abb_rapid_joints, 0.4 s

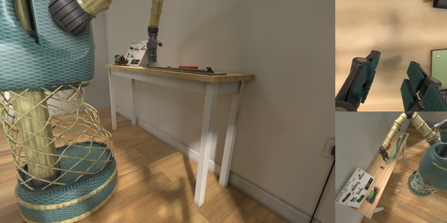R joints 130 8 48 102 -50 -56 87, 676 91 867, -1 -1 -100, -36 -93 1, 44. Torso joints 491. Base. Camera -78 -1081 855, 59 75 -29, 79 -61 4
MoveAbsJ [129.9,8.0,47.9,102.1,-49.8,-55.8,86.6], vmax, fine, tool0;
g_MoveTo 44.4;
Set_torso [490.8];
Set_base [0.0,0.0,0.0];

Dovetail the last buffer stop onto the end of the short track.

MoveAbsJ [125.3,0.2,53.4,92.2,-49.5,-59.5,78.2], vmax, fine, tool0;
Set_base [0.1,0.0,0.0];
